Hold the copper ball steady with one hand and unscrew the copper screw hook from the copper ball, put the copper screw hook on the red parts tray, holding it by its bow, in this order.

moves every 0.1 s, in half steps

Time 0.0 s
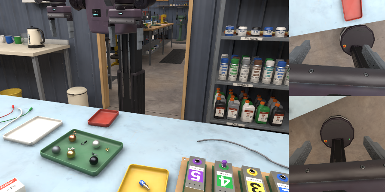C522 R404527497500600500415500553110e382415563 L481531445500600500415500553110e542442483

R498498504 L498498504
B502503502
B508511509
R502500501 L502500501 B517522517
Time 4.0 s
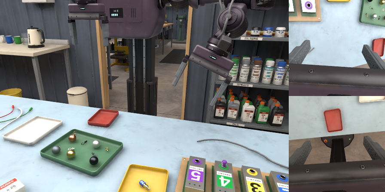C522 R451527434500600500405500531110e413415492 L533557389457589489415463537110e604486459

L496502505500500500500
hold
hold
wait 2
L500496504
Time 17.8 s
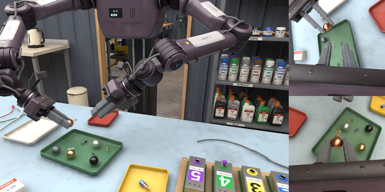C522 R438585397580560496514475404024e378504470 L459577398423564503555564554022e575519436

R500498504501500498500 L483498504438548509500
L484498502438548509500
L482498501438548509500
L483498500438546509500
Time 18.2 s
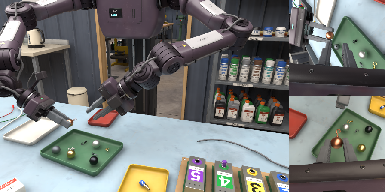C522 R438585397581559497514475404024e378504470 L456577398420560503560580497022e574517434

L482498501438544509500
L482498501436544508500
L484498502436544508500
L484498502438542509500
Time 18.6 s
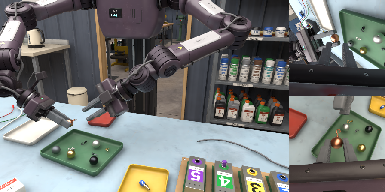C522 R438585397580559497514475404024e378504470 L452577398417556503544569442022e572515432

L487498501447534509500
L490498503463524506500
L495498502480514502500
hold
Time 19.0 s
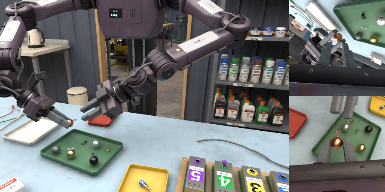C522 R438585397580559497514475404024e378504470 L449577397415553504527549417022e571515430

hold
L501498503500500500500
L501498503
L498500504504496502500
L494504504511488500500
